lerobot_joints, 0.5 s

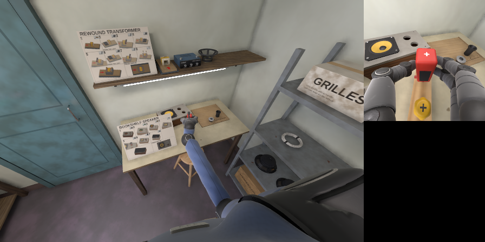R joints 7 6 -6 101 32 -50 84, 882 -371 971, 78 -33 -52, -38 -93 3, 36, tips 0 -28 175, 15 30 178, -15 31 178. Torso joints 934. Base. Head -20 44. Camera 133 -33 1753, 67 -24 -70, -34 -94 0
{"j1.pos": 7.5, "j2.pos": 6.2, "j3.pos": -6.2, "j4.pos": 100.9, "j5.pos": 32.4, "j6.pos": -50.1, "j7.pos": 84.1, "grip.pos": 24, "thumb_x.pos": 0.0, "thumb_y.pos": -27.8, "thumb_z.pos": 175.1, "index_x.pos": 15.2, "index_y.pos": 30.5, "index_z.pos": 178.4, "middle_x.pos": -15.2, "middle_y.pos": 30.6, "middle_z.pos": 178.3, "t1.pos": 934.0, "forward.pos": 0.0, "left.pos": 0.0, "turn_left.pos": 0.0, "pan.pos": -19.8, "tilt.pos": 44.4}

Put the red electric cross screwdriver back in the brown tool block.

{"j1.pos": 7.5, "j2.pos": 6.2, "j3.pos": -6.2, "j4.pos": 100.9, "j5.pos": 32.3, "j6.pos": -50.0, "j7.pos": 84.2, "grip.pos": 37, "thumb_x.pos": 0.0, "thumb_y.pos": -43.6, "thumb_z.pos": 176.3, "index_x.pos": 15.2, "index_y.pos": 43.9, "index_z.pos": 178.6, "middle_x.pos": -15.2, "middle_y.pos": 44.0, "middle_z.pos": 178.4, "t1.pos": 934.1, "forward.pos": 0.0, "left.pos": 0.0, "turn_left.pos": 0.0, "pan.pos": -19.8, "tilt.pos": 44.4}
